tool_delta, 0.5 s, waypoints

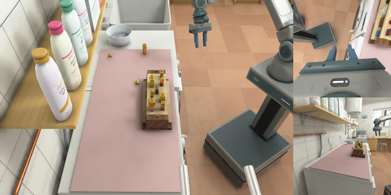R 293 813 1111, 13 91 -40, -96 1 -29, 36. Base. Camera 1038, -1 75 66, 100 1 0

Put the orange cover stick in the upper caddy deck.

R503503501500500500500 B473501459
